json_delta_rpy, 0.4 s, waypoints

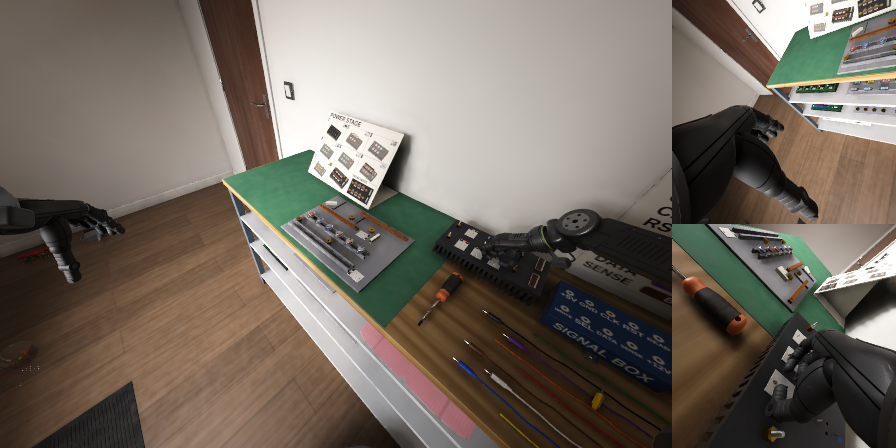R 481 -500 55, 0 0 -100, 78 63 0, 8, tips 14 24 88, 15 53 88, 5 36 60, -8 34 53, -18 33 48. L 425 331 282, 0 0 -100, -100 0 0, 81, tips 13 10 103, 18 -89 104, 3 -90 105, -11 -90 102, -24 -88 86. Base. Camera 137 -12 543, 75 -10 -65, -13 -99 0

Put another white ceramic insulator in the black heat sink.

{"right": {"position": {"x": 3.9, "y": 29.7, "z": 50.0}, "rotation": {"roll": 0.0, "pitch": -0.1, "yaw": 7.0}, "grip": 0.29, "thumb": {"thumb_x": -0.4, "thumb_y": -10.2, "thumb_z": 1.7}, "index": {"index_x": -2.3, "index_y": 10.6, "index_z": 3.5}, "middle": {"middle_x": 0.0, "middle_y": 0.5, "middle_z": 2.1}, "ring": {"ring_x": -0.1, "ring_y": -0.4, "ring_z": 3.0}, "little": {"little_x": 0.6, "little_y": 0.0, "little_z": 1.8}}, "left": {"position": {"x": -1.3, "y": 1.0, "z": 0.7}, "rotation": {"roll": 0.0, "pitch": -0.1, "yaw": 0.0}}, "base": {"forward": 0.3, "left": 0.1, "turn_left": 0.0}}
